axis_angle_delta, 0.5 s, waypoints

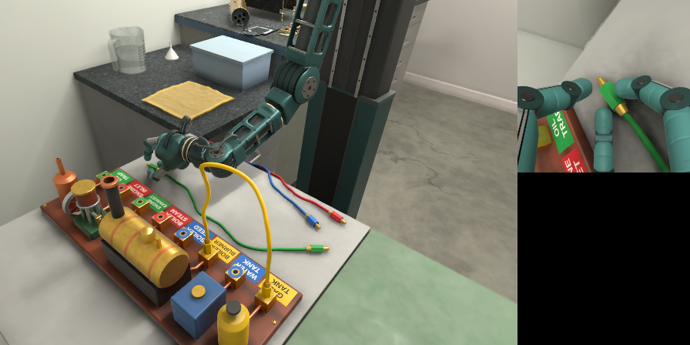R 442 -236 25, 17 -73 -66, -21 63 -75, 26, tips 0 -22 152, 18 11 152, -19 11 152. Base. Camera 806 468 581, -59 -53 -61, -69 72 5

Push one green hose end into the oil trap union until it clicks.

position: -0.1 -0.1 -0.4; rotation: -0.19 -0.52 -0.83 5.6; gripper: 2.7; thumb: 0.0 0.0 0.0; index: 0.0 0.1 0.0; middle: 0.0 0.0 0.0
base: 0.0 0.0 0.0
